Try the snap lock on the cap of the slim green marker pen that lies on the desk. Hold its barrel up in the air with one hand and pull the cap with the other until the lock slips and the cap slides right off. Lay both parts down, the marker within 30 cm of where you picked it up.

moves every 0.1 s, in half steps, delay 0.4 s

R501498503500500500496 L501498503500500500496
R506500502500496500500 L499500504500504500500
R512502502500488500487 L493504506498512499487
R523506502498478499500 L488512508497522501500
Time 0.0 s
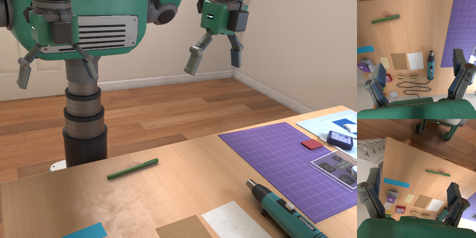C528 R447559385500600500579500561116e373462378 L525547393500600500579500562116e510463472

R532512501499468497491 L484518509497532501483
R539518499501462498500 L481524510497538501500
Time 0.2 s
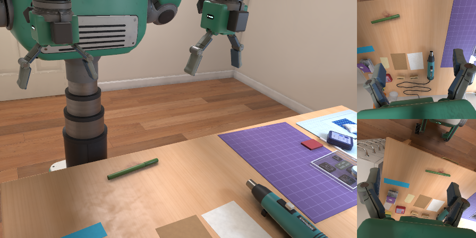C528 R447559385500600501579499561116e373462378 L525548393500600500579500561116e510463472

R539520497501462498491 L481524510498540499491
R539522499499462497500e539530474 L479524511497540501500
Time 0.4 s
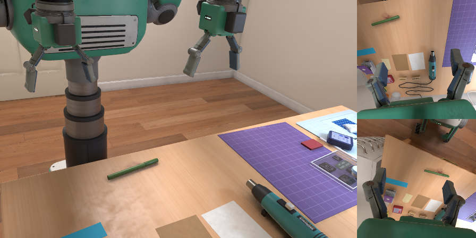C528 R448560384500600501575499566103e374463378 L524549394500600500582500557103e511463472

R536522500499462497491e539532474 L479524511497538501491
R536524500499462497500e539532476 L481524512497538501500
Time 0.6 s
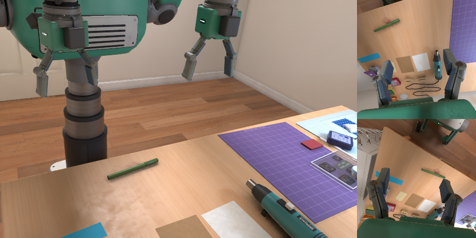C528 R452562384501600500566499575094e378464376 L522551394500600499589501546094e512463473

R534526500499462497491e536532477 L481524510497540501491
R532528501499460497500 L479524511496540500500
